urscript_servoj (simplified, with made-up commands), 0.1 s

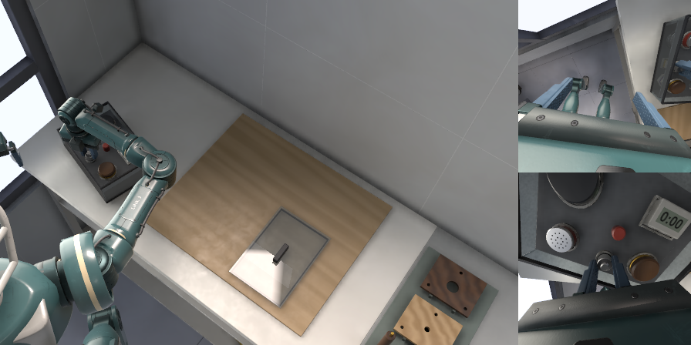R joints 81 47 -79 86 84 -94 76, 522 -274 889, 0 1 -100, -61 -79 -1, 25. L joints 108 5 -91 75 -73 95 -109, 463 -42 1028, 0 0 -100, 0 -100 0, 110. Torso joints 335. Base. Camera -525 -370 2386, 46 -21 -86, -36 -93 3
right: servoj([1.4190, 0.8243, -1.3841, 1.4962, 1.4697, -1.6332, 1.3213])
right: rq_move(196)
left: servoj([1.8808, 0.0796, -1.5900, 1.3027, -1.2739, 1.6569, -1.9082])
left: rq_move(0)
set_torso([0.335])
set_base([0.000, 0.000, 0.0000])

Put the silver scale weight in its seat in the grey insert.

right: servoj([1.4098, 0.8239, -1.3862, 1.4954, 1.4640, -1.6241, 1.3204])
right: rq_move(205)
set_base([0.000, 0.000, -0.0001])
